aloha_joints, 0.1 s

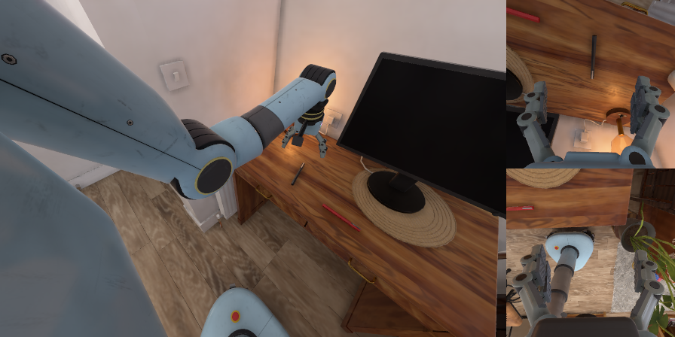R joints 29 0 86 0 -115 0, 516 -241 289, 0 0 -100, 0 -100 0, 104. L joints 25 0 74 -1 -89 14, 549 240 190, 18 1 -98, -24 97 -4, 104. Torso joints 704. Camera 126 56 572, 47 47 -74, 71 -71 0
[0.430, -0.007, 1.295, -0.013, -1.547, 0.245, 1.00, 0.514, 0.000, 1.493, -0.001, -2.006, 0.000, 1.00, 0.704]

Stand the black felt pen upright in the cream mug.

[0.429, -0.005, 1.290, -0.012, -1.540, 0.245, 1.00, 0.511, 0.001, 1.490, 0.001, -2.000, 0.000, 1.00, 0.704]
